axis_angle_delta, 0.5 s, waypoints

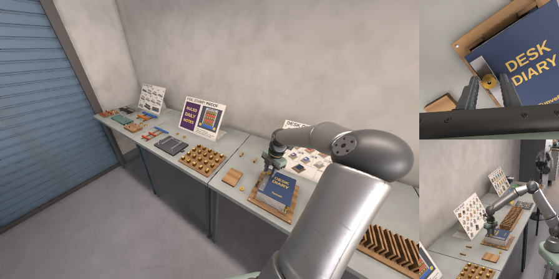R 485 -254 93, 0 0 -100, -95 -32 0, 33. Base. Head -9 34. Camera 20 137 654, 82 -12 -56, -15 -99 0

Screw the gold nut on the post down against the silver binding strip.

position: 0.0 0.0 0.0; rotation: 0.00 0.00 1.00 25.0
base: 0.0 0.1 0.0
